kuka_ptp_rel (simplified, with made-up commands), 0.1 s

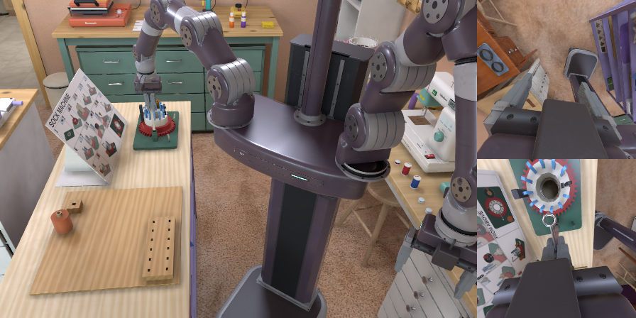R joints 108 53 18 70 0 38 35, -87 -652 994, 0 0 -100, -61 79 0, 9. L joints 43 11 9 128 0 32 -43, 271 388 1154, 0 0 -100, 0 -100 0, 94. Torso joints 873. Base. Camera 811 289 1738, -68 -40 -62, -53 85 3

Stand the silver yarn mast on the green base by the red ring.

R: PTP_REL {A1 -0.04, A2 -0.17, A3 0.20, A4 0.23, A5 -0.22, A6 -0.55, A7 0.21}
R: GRIP(0.1)
